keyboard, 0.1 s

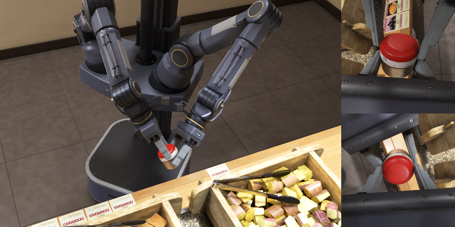R 51 1008 882, 56 79 -25, 12 -37 -92, 61. L 73 1039 873, -51 61 -61, -36 49 79, 61. Camera 1135, 5 69 72, 100 -7 0

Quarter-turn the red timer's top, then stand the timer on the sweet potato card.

R> r1 i6 e8 l2 x16 L> x16
